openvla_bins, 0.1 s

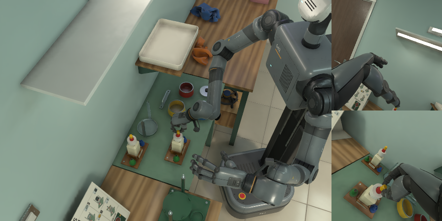R 65 101 1606, 3 59 81, -97 -19 17, 1, tips 16 35 123, 25 60 125, 6 44 73, -13 41 65. L 147 156 1061, -47 -47 74, 87 -11 49, 96, tips 17 13 122, 29 -106 124, 6 -107 125, -18 -107 121. Base. Camera 1564, -3 -58 -81

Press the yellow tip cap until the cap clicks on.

128 128 127 128 128 128 1 128 130 128 128 126 127 128 128 127 128 128 127 128 128 128 128 128 128 255 128 128 128 128 128 128 128 128 128 128 128 128 128 128 128
